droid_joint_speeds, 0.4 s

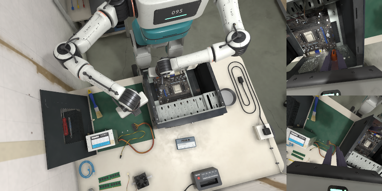R joints 103 52 -95 95 98 -94 24, 485 -281 983, 0 0 -100, -34 94 0, 16. L joints 95 -7 -107 90 -73 72 86, 300 -102 851, -18 0 -98, -11 -99 2, 20. Torso joints 347. Base. Camera 609 -260 1802, -22 5 -97, 25 97 -1

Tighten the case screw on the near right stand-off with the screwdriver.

[0.00, 0.00, 0.00, 0.00, 0.00, 0.00, 0.00, 0.88, -0.01, -0.02, 0.00, -0.03, 0.00, 0.01, -0.02, 1.00, 0.000, 0.000, 0.000, 0.000]
